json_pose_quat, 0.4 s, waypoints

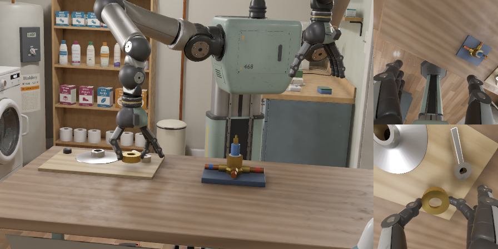R 418 -528 932, 0 1 -100, -8 100 1, 48, tips 0 -35 144, 23 87 141, 0 31 146, -23 86 142. L 517 0 1192, 0 0 -100, 0 -100 0, 126, tips 0 76 145, 23 -74 147, 0 -74 147, -23 -74 147. Base. Camera 1984 -813 1393, -94 27 -22, 27 96 4
{"right": {"position": [0.418, -0.528, 0.932], "rotation": [0.000, -0.040, 0.999, 0.005], "gripper": 0.048, "thumb": [0.000, -0.035, 0.144], "index": [0.023, 0.087, 0.141], "middle": [0.000, 0.031, 0.146], "ring": [-0.023, 0.086, 0.142]}, "left": {"position": [0.517, 0.000, 1.192], "rotation": [0.001, -1.000, 0.000, 0.001], "gripper": 0.126, "thumb": [0.000, 0.076, 0.145], "index": [0.023, -0.074, 0.147], "middle": [0.000, -0.074, 0.147], "ring": [-0.023, -0.074, 0.147]}, "base": [0.000, 0.000, 0.000]}

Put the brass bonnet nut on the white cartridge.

{"right": {"position": [0.437, -0.479, 0.960], "rotation": [0.003, -0.323, 0.946, 0.004], "gripper": 0.033, "thumb": [0.000, -0.004, 0.135], "index": [0.023, 0.081, 0.144], "middle": [0.000, -0.012, 0.127], "ring": [-0.023, 0.082, 0.144]}, "left": {"position": [0.517, 0.001, 1.192]}}
